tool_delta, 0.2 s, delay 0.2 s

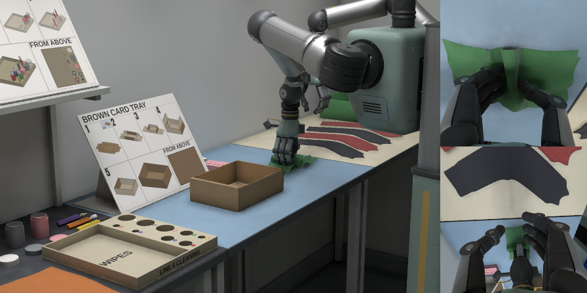R 326 481 2422, -1 100 0, 82 1 -57, 30, tips 0 -24 145, 23 23 147, 0 23 146, -23 23 147. L 226 630 2258, -2 100 -2, 56 3 83, 21, tips 0 15 139, 23 -24 144, 0 -24 144, -23 -24 144. Base. Camera 646, 0 25 97, 100 1 0

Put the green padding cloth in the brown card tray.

R500500500500500500501t500500500i500500500m500499500r500499500 L499504502500499500521t500516506i500495502m500495502r500495502 B500500500
